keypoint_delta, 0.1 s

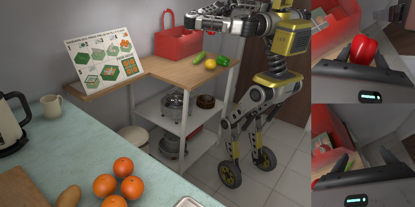R 463 392 1823, -33 81 49, 83 0 55, 92. L 402 392 1683, 2 80 60, 100 -4 1, 64. Base. Camera 632, 0 51 86, 100 0 0

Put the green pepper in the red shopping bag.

R505517446498500492491500501 L457483510451502512476501473 B500500500
